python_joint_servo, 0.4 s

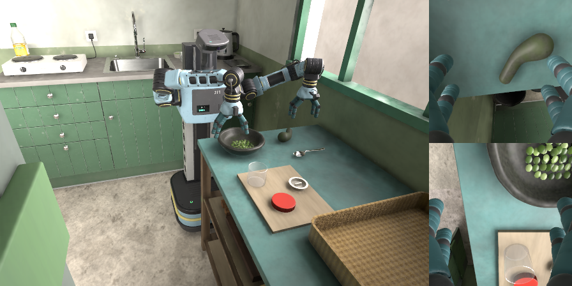R joints 124 10 -103 66 123 -98 -36, 498 -28 142, 0 0 -100, 0 100 0, 112, tips 19 -66 131, 19 66 131, -19 66 131, -19 -66 131. L joints 149 63 -126 95 116 -106 108, 430 359 147, 0 0 -100, -17 -99 0, 95, tips 19 55 131, 19 -56 131, -19 -56 131, -19 56 132. Torso joints 450. Base. Camera 1383 -384 633, -82 27 -50, 30 95 2
right.servo_j([2.163, 0.175, -1.801, 1.145, 2.146, -1.713, -0.628])
right.gripper.move(0.112)
right.move_thumb(0.019, -0.066, 0.131)
right.move_index(0.019, 0.066, 0.131)
right.move_middle(-0.019, 0.066, 0.131)
right.move_ring(-0.019, -0.066, 0.131)
left.servo_j([2.593, 1.095, -2.197, 1.654, 2.019, -1.851, 1.884])
left.gripper.move(0.095)
left.move_thumb(0.019, 0.055, 0.131)
left.move_index(0.019, -0.056, 0.131)
left.move_middle(-0.019, -0.056, 0.131)
left.move_ring(-0.019, 0.056, 0.132)
torso.move(0.450)
base.move(0.000, 0.000, 0.000)

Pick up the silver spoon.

left.servo_j([2.502, 1.081, -2.122, 1.593, 1.986, -1.869, 1.345])
left.gripper.move(0.060)
left.move_thumb(0.019, 0.034, 0.117)
left.move_index(0.019, -0.038, 0.122)
left.move_middle(-0.019, -0.038, 0.122)
left.move_ring(-0.019, 0.038, 0.122)
